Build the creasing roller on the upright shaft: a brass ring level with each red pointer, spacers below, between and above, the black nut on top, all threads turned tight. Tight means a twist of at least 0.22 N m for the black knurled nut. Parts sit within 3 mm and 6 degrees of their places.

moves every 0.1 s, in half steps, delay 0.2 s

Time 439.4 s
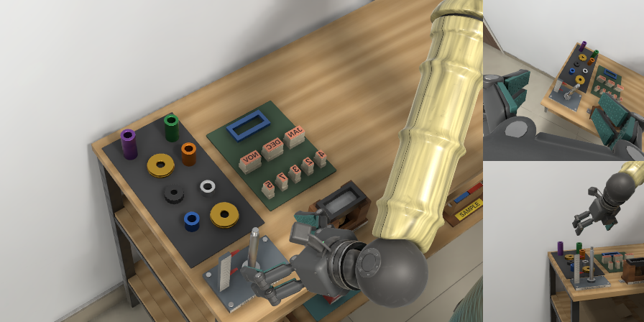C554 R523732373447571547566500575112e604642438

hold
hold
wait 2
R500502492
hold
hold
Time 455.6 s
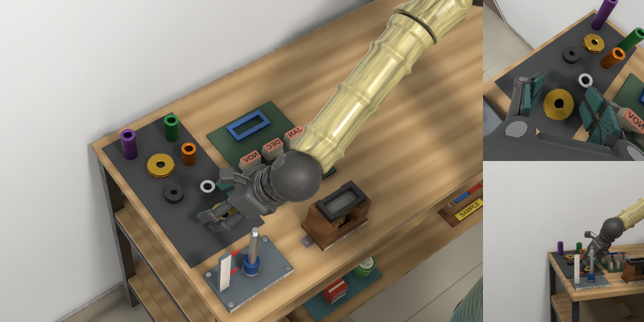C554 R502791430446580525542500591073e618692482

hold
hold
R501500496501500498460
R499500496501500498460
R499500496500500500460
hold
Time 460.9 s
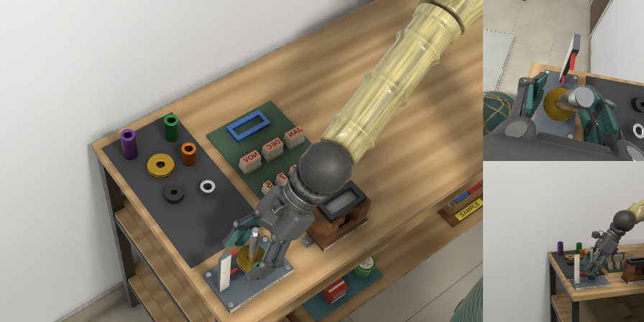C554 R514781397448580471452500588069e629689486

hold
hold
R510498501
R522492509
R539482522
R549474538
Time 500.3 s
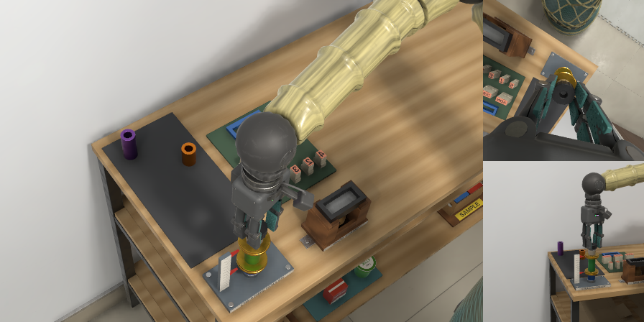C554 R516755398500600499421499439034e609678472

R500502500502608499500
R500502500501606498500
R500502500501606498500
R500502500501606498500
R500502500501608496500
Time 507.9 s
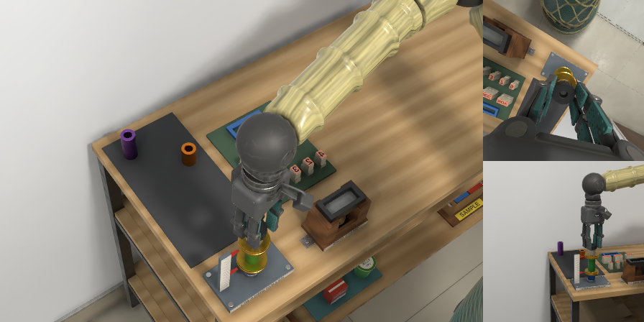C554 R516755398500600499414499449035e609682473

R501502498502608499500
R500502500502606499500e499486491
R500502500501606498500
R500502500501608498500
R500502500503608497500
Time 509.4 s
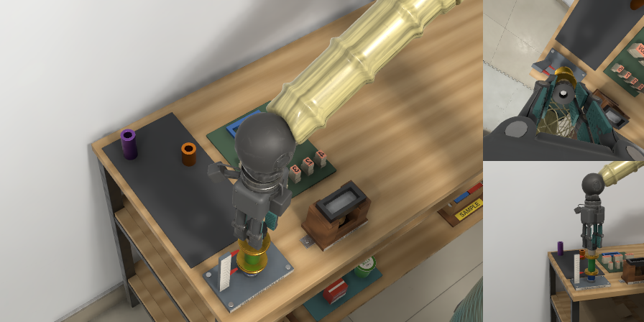C554 R516755398500600499579501561035e614640445

R500504500503606497500
R500504500503608497500e473476437
R502506501505608497500
R502506501505606497500
R502506501503606497500
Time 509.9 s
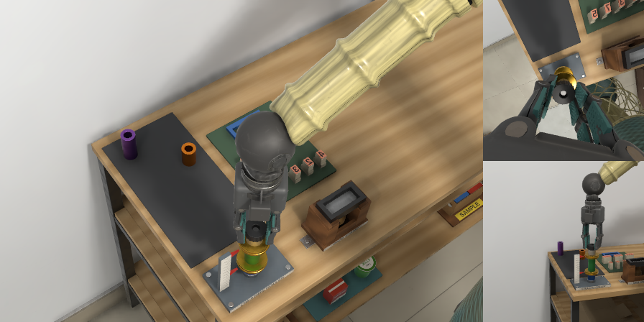C554 R516755398499600498597500475035e614626423

R501506502503608497500
R501506502503602497500
R501506502503566497500
hold
R501504502502506499500
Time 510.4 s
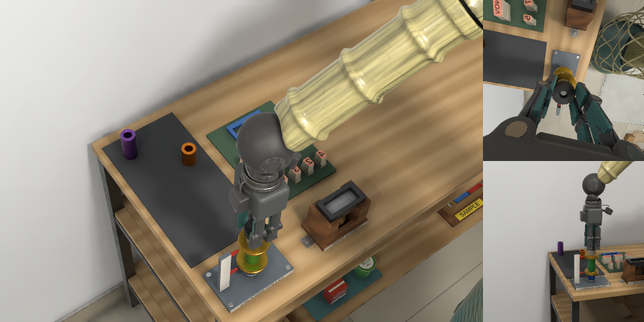C554 R516755398499600499537499407035e612618401

hold
hold
R501504502501500498511
hold
hold
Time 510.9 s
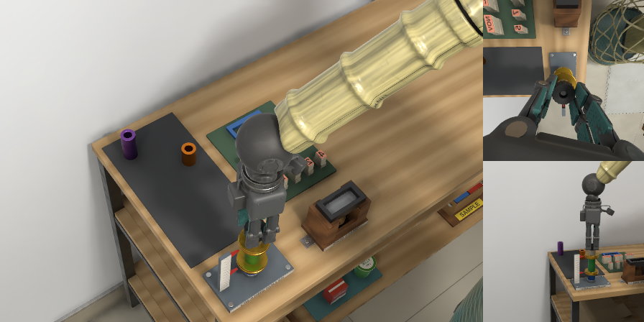C554 R516755398500600499532499405035e612618400

R499502496
R500500494502496501500
R499500496502460501500
R499500496500418500500
R501502498498398499500e481560630
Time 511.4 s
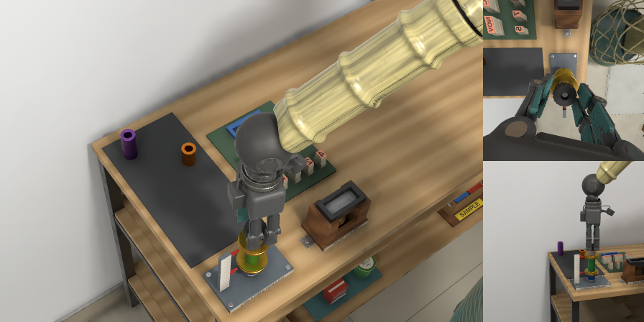C554 R516756399500600500537500407046e612619403

R501502498498394499500
R499500496500396500500
R499500496499394502500
R499500496498394501500
R499500496498396499500
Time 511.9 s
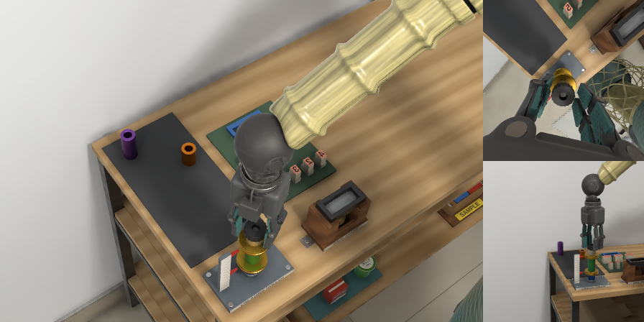C554 R516756399500600500599500489046e614629428

R499500496500396500500e479584596
R499502496500394500500
R499500496500394500500
R499502496500394500500
R499502496498396499500
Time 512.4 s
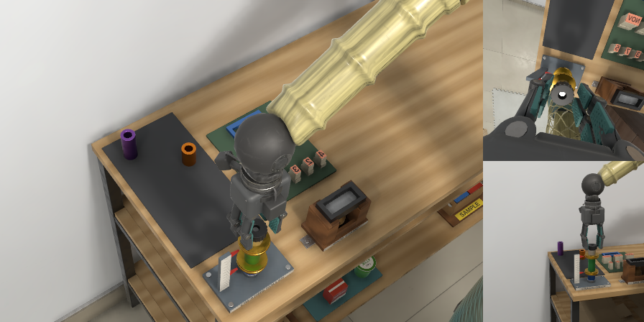C554 R516756399500600500570500572046e613644449

R500500494498396499500
R499500496499396502500
R501502496499394502500
R501502496500394500500
R499500496500394500500
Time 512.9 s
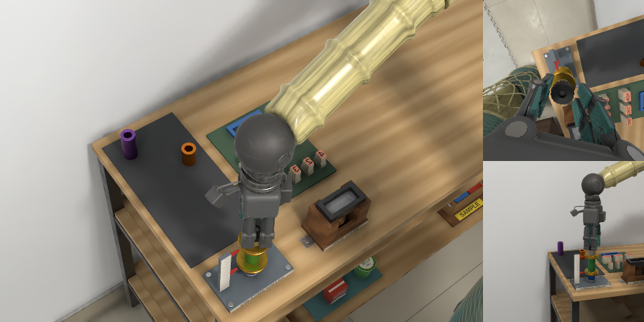C554 R516756399500600500476500597046e612660462

R499500496500394500500
R499502496500394500500
R499502496500396500500
R499500496500394500500
R499500496500394500500
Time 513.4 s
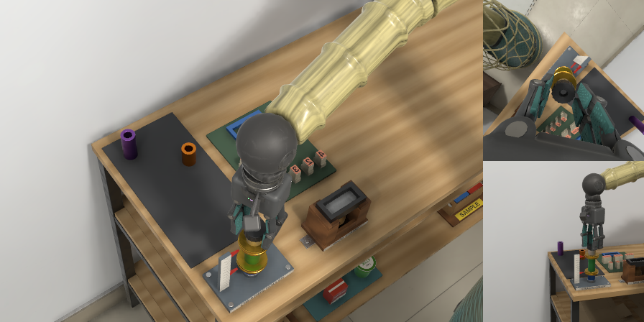C554 R516756399499600500402499521046e610674470

R499502496500394500500
R499502496500396500500
R499500496500400500500
R499500496500400500500
R499500496500402500500
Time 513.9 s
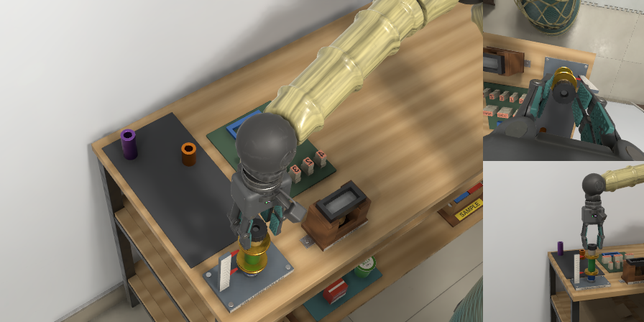C554 R516756399500600500429499429046e608686475

R501502498502430501500
R499502496502470501500
hold
R499500496500500500460
R499500498500502500460
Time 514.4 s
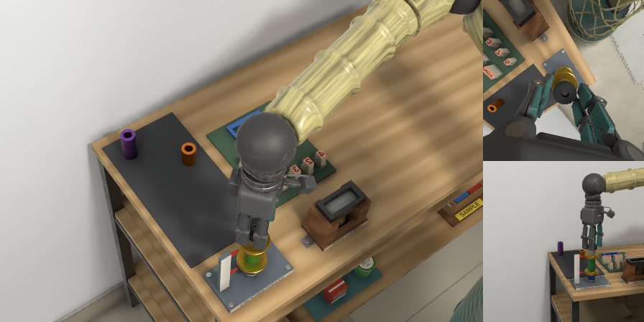C554 R516756399500600500473500404046e607690476

R501500496500502500460
R501500498500500500490
R501500498500502500490
R501500498501532498490
R501502498501574498500
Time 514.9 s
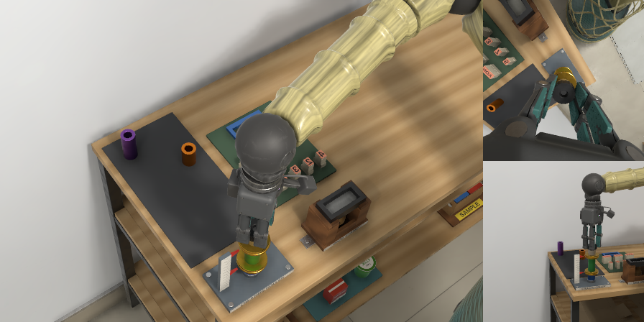C554 R516756399500600500473499404034e607690476

R501502498502600501500e504494499
R501502498502606501500
R501502498501606498500
R501502498501606498500
R501502498502608499500
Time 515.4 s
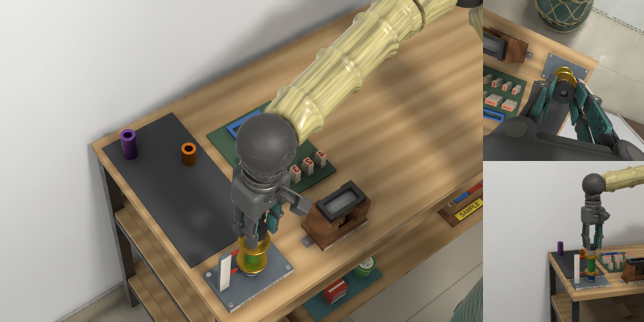C554 R516756399500600499409499458034e608682473

R501502498502606499500
R499502498501606498500
R499502498501606498500
R499502498501608498500
R499502498501608498500
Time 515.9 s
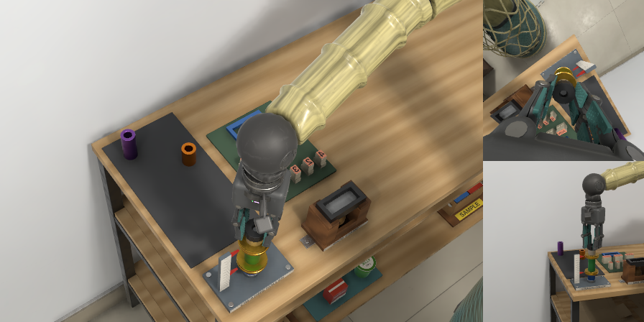C554 R516756399499600499411499546034e611669467

R499502498501608498500e493482483
R498502499501606496500
R498502499501606498500
R498502499502608499500
R498504499502608499500
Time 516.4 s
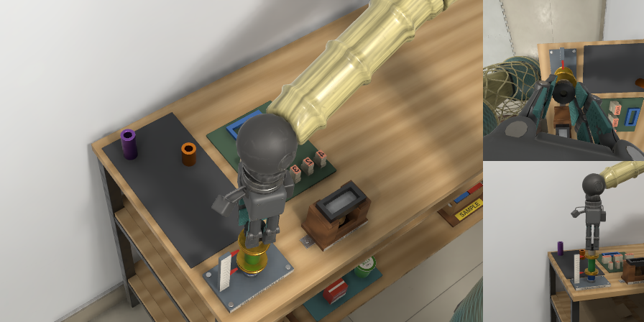C554 R517756398500600500491500600034e612655458

R498504499502606501500
R500504500502606499500
R499504502502606499500
R499504502504606499500
R499504502504608499500
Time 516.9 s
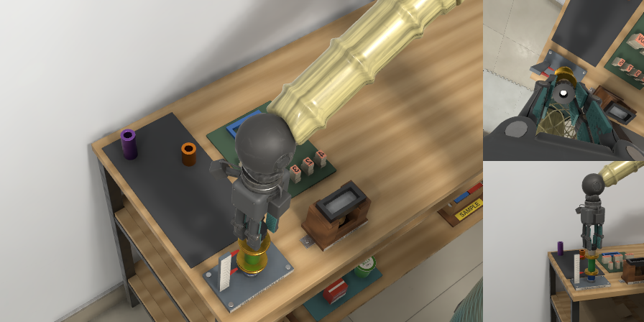C554 R516756398500600498580501561034e614640444

R499504502505608497500
R499504502503608497500
R501504502503606497500
R501504502503606497500
R501504502505606497500e463486430
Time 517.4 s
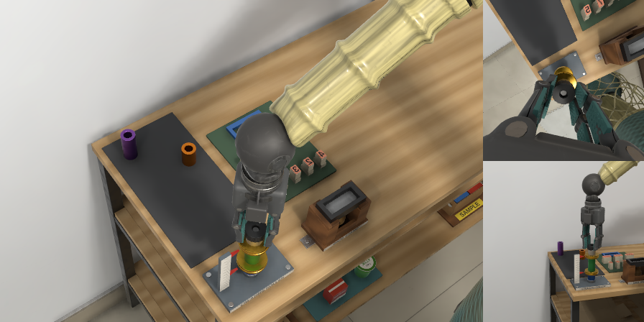C554 R516756398499600498594500465034e614626424

R501504502505606497500
R501504502503574497500
R501504502502532499500
hold
hold
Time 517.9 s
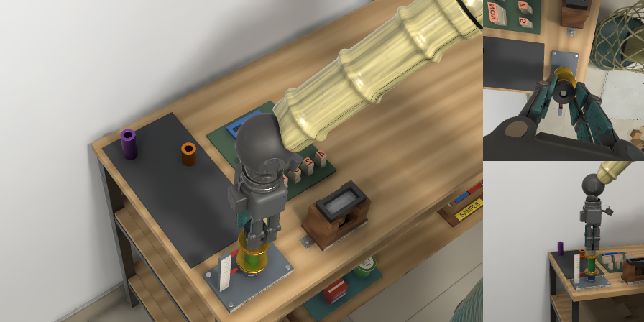C554 R516756398499600499537499407034e612619404

R501504502502500499512
hold
hold
hold
R500500494500488500500
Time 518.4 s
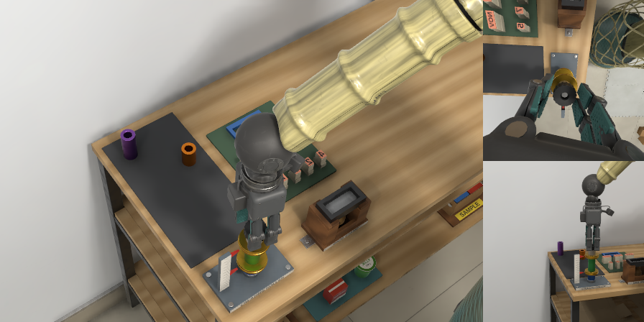C554 R516756399500600499537499407046e612619404

R499500496500448500500
R501500498500410500500
R501502498500396500500
R499502496499394502500e483572623
R499500496498394501500
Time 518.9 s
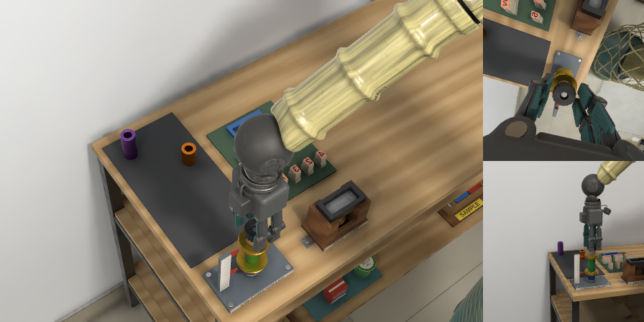C554 R516756399500600500582500442046e613624418

R499498496498394499500
R499500498500396500500
R499502496500396500500
R500500494500394500500e481586590
R499500496500396500500
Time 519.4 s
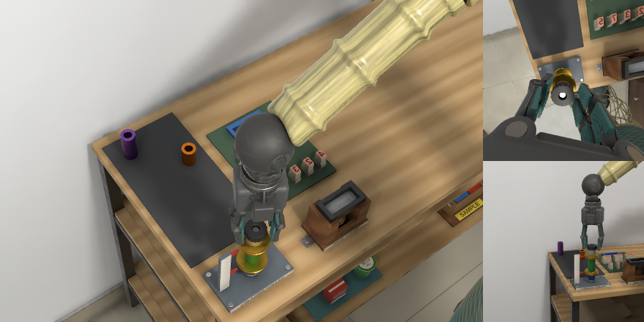C554 R516756399500600500592500539046e613638442

R499502496500396500500
R499502496498394499500
R501502496498394499500
R501500496500394500500
R499500496500396500500
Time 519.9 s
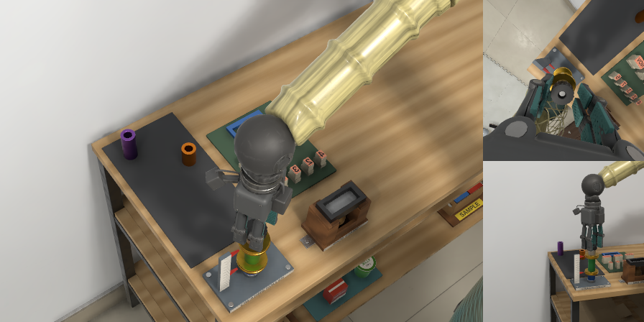C554 R516756399500600500525500597046e612654457

R498502493498396499500
R499502496498394499500
R501500496499394502500
R501500496499396502500
R499502496500394500500
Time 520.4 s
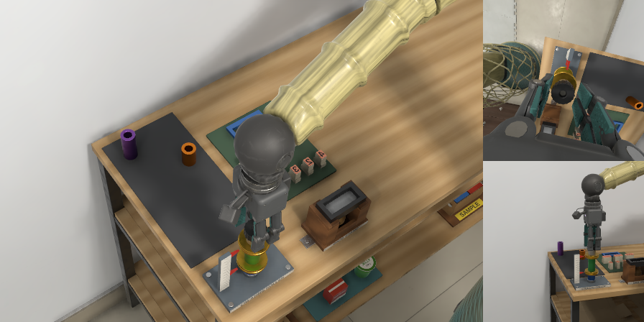C554 R516756399500600500425500566046e610669467

R497502495500396500500
R497500495500394500500
R499500496500394500500
R501500496500396500500
R501502496500398500500
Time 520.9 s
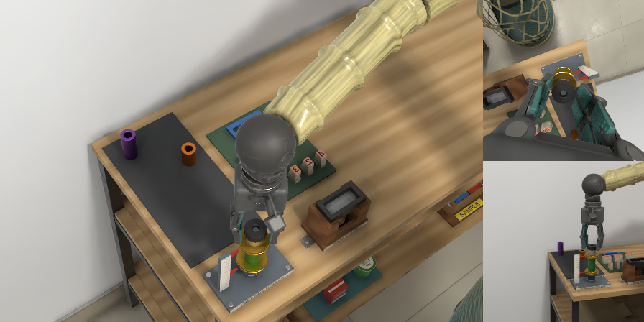C554 R516756399500600500402500480046e608682473

R499502496500398500500
R499500496500400500500
R499500496500408500500
R499500496500442500500
hold
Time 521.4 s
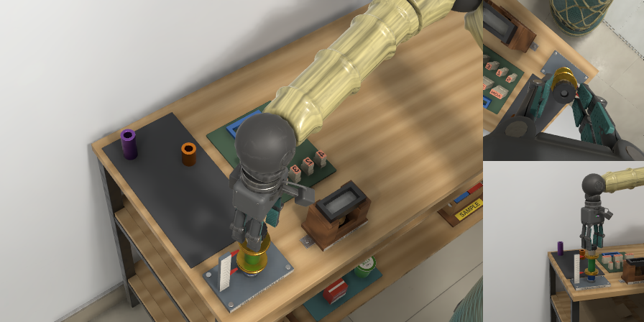C554 R516756399500600499469499405046e607691476

hold
R499500496502500501460
R499502496500500500460
R499502496500500500460
R501500498500500500465
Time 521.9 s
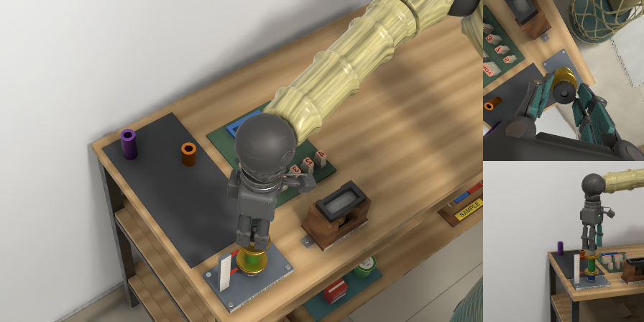C554 R516756398500600500477500403035e606692476

R501500498500508500500
R501502498502544501500
R501502498502582501500
R501502498500600500500e506496502
R501502498500604500500
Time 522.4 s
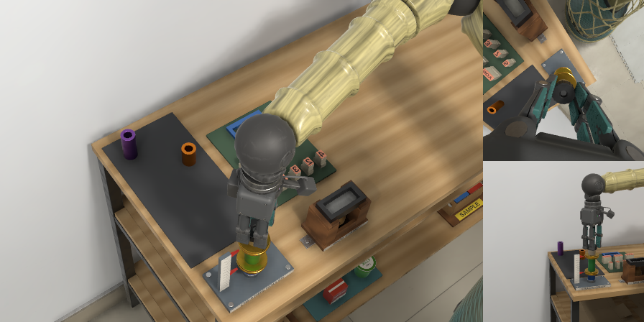C554 R516756398500600499448499415034e607688475

R501502498502606499500
R501502498502606499500
R501502498501606498500
R501502498501606498500e500490494
R501502498502606499500
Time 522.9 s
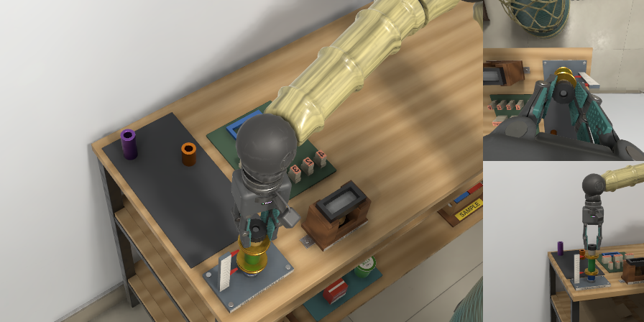C554 R516756399499600500401499488034e609677472

R499502498501606498500
R499502498501606498500
R499502498501606496500
R498502499501606496500
R500502500501606498500
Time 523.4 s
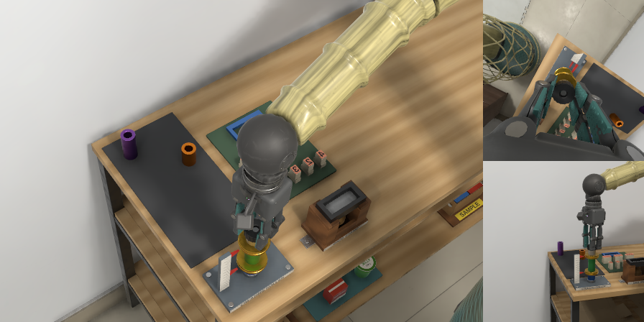C554 R516756398499600500437500578034e611665465

R500504500502606499500
R500504500502608499500
R500504500502606499500
R500504500502606499500
R500504500502608499500
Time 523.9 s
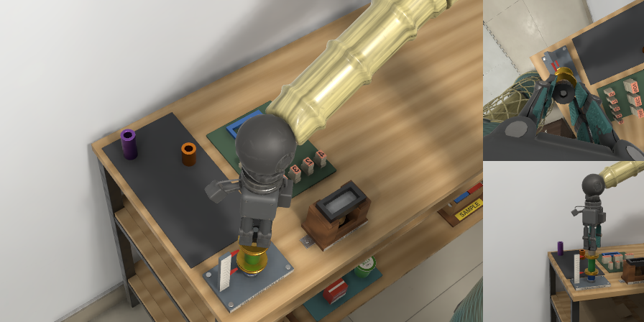C554 R516756398500600499541501591034e613650454

R500504500502608499500
R500504500503606497500
R500504500503606497500
R500504500503606497500
R500504500503606497500
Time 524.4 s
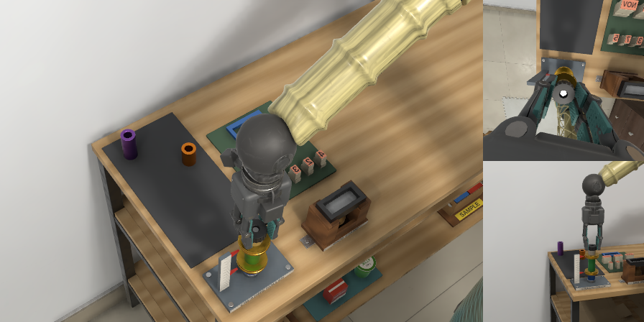C554 R516756398499600499599501513034e614635438

R502504501503606497500
R501504502503602497500
R501504502503566497500
R501504502503524497500
hold
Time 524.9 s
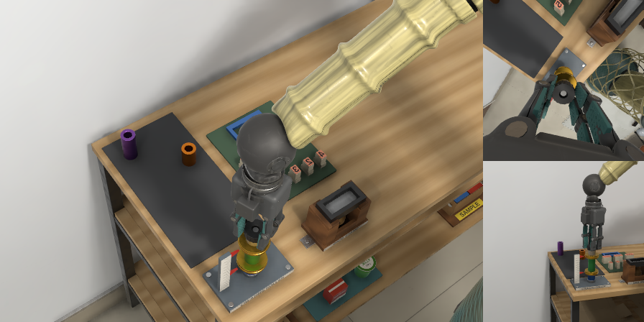C554 R516756398499600499575500434034e613624418

hold
R501504502502514499500
R501504502502526499500
R501504502502520499500
hold
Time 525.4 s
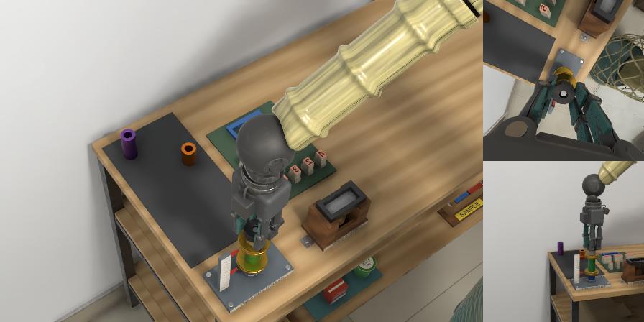C554 R516756398499600499567500426034e613622415

hold
R501504502501516498500
R501504502501528498500
R501504502502522499500
hold
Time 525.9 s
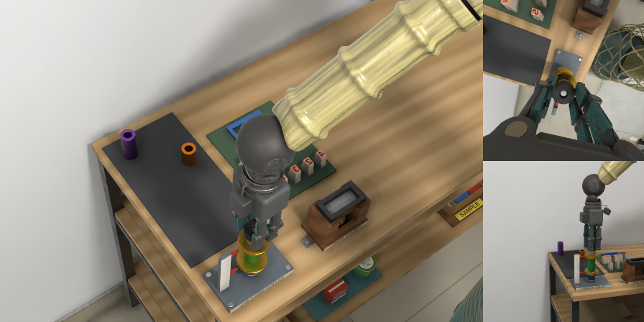C554 R516756398499600499557500418034e613621411

hold
R501504502502516499500
R501504502502526499500
R501504502502520499500
hold
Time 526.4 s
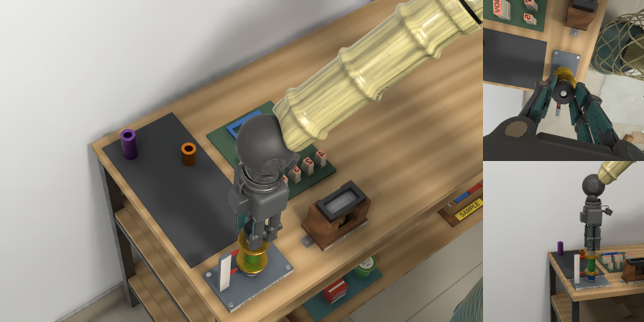C554 R516756398499600499544499410034e613620408

hold
R499504502502504499526
hold
hold
hold
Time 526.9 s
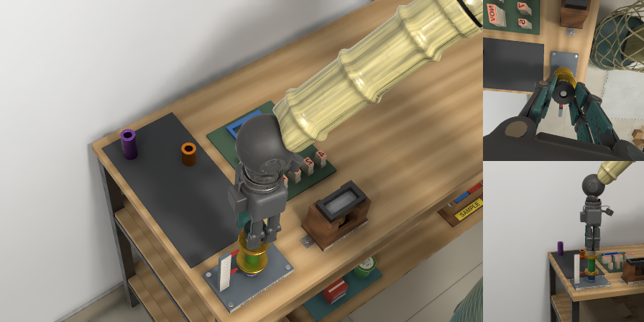C554 R516756399500600499541499409043e612620407

R502498494
R501488496
R501476496500500500510
R504456495501500504500
R506442495501500511512
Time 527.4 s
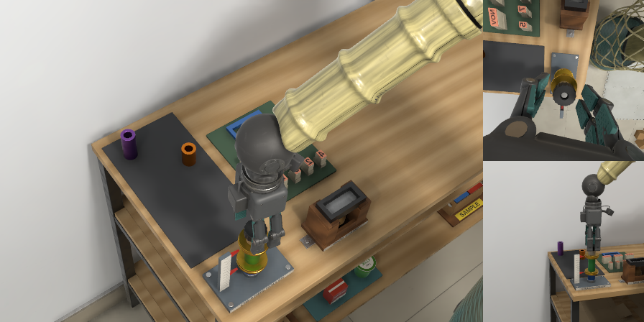C554 R516755399500600500540500409060e614619406

R510444495502500520500
R512456495504500528504
R512464493505500531500
R511468493504500526500
R508476494504500520500
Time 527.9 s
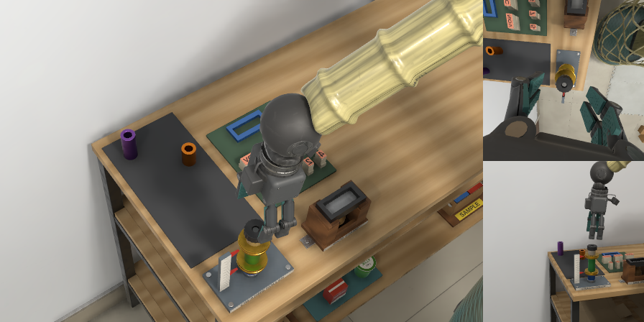C554 R519741398480598503539511409078e631610401

R506484495502500513500
R503492497
hold
R499500496
hold
